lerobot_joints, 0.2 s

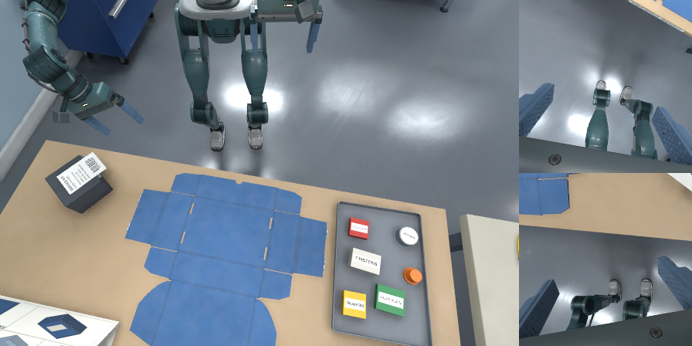R joints 51 49 -47 88 81 -83 26, 523 -254 140, 12 37 -92, 5 -93 -37, 110. L joints 91 37 -65 94 93 -115 57, 471 186 347, 0 0 -100, 0 -100 0, 110. Torso joints 417. Base. Camera 964 118 757, -41 2 -91, 3 100 1
{"right_j1.pos": 51.4, "right_j2.pos": 48.9, "right_j3.pos": -47.2, "right_j4.pos": 88.1, "right_j5.pos": 80.9, "right_j6.pos": -83.2, "right_j7.pos": 26.4, "right_grip.pos": 100, "left_j1.pos": 91.2, "left_j2.pos": 37.4, "left_j3.pos": -65.4, "left_j4.pos": 93.6, "left_j5.pos": 92.8, "left_j6.pos": -115.2, "left_j7.pos": 57.1, "left_grip.pos": 100, "t1.pos": 417.1, "forward.pos": 0.0, "left.pos": 0.0, "turn_left.pos": 0.0}

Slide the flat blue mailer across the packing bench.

{"right_j1.pos": 51.6, "right_j2.pos": 48.6, "right_j3.pos": -47.4, "right_j4.pos": 87.8, "right_j5.pos": 80.7, "right_j6.pos": -83.3, "right_j7.pos": 26.4, "right_grip.pos": 100, "left_j1.pos": 91.1, "left_j2.pos": 37.4, "left_j3.pos": -65.4, "left_j4.pos": 93.3, "left_j5.pos": 92.7, "left_j6.pos": -115.1, "left_j7.pos": 56.7, "left_grip.pos": 100, "t1.pos": 417.1, "forward.pos": 7.0, "left.pos": 4.9, "turn_left.pos": -0.3}
